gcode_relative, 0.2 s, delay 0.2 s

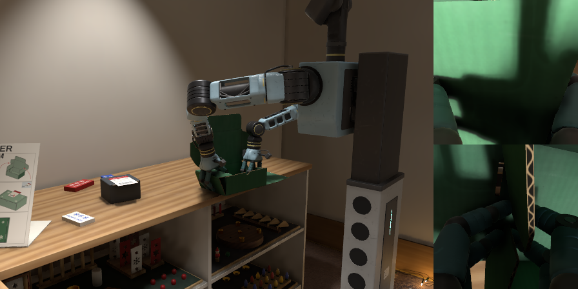R 457 -89 776, 0 12 -99, -4 99 12, 0, tips 18 0 127, 19 14 130, -19 7 127, -19 -9 126. L 482 118 789, -3 -26 -96, 11 96 -26, 62, tips 19 26 130, 19 -52 134, -19 -47 133, -19 25 131. Base. Camera -527 1220 1230, 66 -73 -18, -74 -67 0

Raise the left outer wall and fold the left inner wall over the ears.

T1 G91 G1 X0.0 Y0.7 Z0.1
T2 G91 G1 X0.1 Y-0.1 Z-1.0 A5.6 B-0.7 C-0.2 S36.8
T2 M100 (thumb) 0.0 0.2 0.9
T2 M100 (index) 0.0 -0.9 -0.1
T2 M100 (middle) 0.0 -1.0 0.5
T2 M100 (ring) 0.0 1.1 1.0
